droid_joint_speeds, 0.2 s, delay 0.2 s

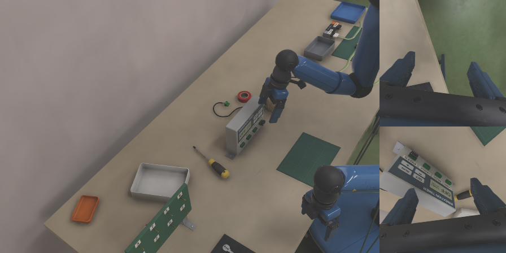R joints 20 -4 131 0 -112 -9, 401 -335 195, 23 -9 -97, 21 98 -4, 94. L joints -15 18 92 0 -110 15, 521 97 132, 0 0 -100, 0 100 0, 94. Torso joints 801. Base. Camera 1041 507 1218, -25 -65 -72, -88 46 -11

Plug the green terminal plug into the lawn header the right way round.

[0.57, 0.30, -0.31, -0.03, 0.01, -0.10, 0.00, 0.00, 0.00, 0.00, 0.00, 0.00, 0.00, 0.00, 0.000, 0.000, 0.000, 0.00]
